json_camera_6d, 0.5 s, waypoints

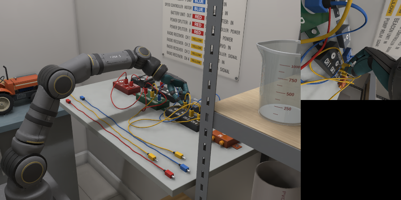R 116 7 1130, 33 89 -31, 89 -18 42, 1, tips 13 30 103, 13 49 105, 5 37 53. Base. Camera 511, 0 -92 -39
{"arm": {"position": [0.116, 0.007, 1.130], "rotation": [-0.321, 0.411, 0.853, 0.888, -0.183, 0.422], "gripper": 0.001, "thumb": [0.013, 0.030, 0.103], "index": [0.013, 0.049, 0.105], "middle": [0.005, 0.037, 0.053]}, "base": [0.000, 0.000, 0.000]}

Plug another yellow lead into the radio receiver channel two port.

{"arm": {"position": [0.114, 0.012, 1.133], "rotation": [-0.298, 0.393, 0.870, 0.887, -0.222, 0.405], "gripper": 0.000, "thumb": [0.014, 0.042, 0.100], "index": [0.015, 0.037, 0.100], "middle": [0.005, 0.037, 0.053]}, "base": [0.000, 0.000, 0.000]}
